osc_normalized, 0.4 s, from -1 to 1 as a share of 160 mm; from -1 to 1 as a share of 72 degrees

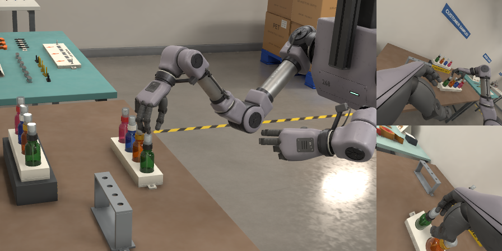R 654 -186 161, 5 2 -100, 94 34 6, 33, tips 15 22 124, 23 70 124, 5 71 125, -11 40 66, -27 37 60. L 504 202 251, -26 -90 -34, -96 28 0, 63, tips 15 -8 125, 24 -86 125, 5 -86 126, -11 -40 66, -27 -38 59. Base. Camera 1465 1259 787, -51 -79 -35, -85 53 5

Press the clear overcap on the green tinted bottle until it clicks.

[0.062, 0.009, 0.187, 0.002, 0.000, -0.002, 0.28, 0.000, 0.000, 0.000, 0.000, 0.007, 0.001, 0.000, 0.000, 0.000, 0.000, 0.000, 0.000, 0.000, 0.000, 0.000, 0.000, 0.000, 0.000, 0.000, 0.000, 0.000, -0.31, 0.000, 0.000, 0.000, 0.000, 0.000, 0.000, 0.000, 0.000, 0.000, 0.000, 0.000, 0.000, 0.000, 0.000, 0.000, 0.000, 0.000, 0.000]
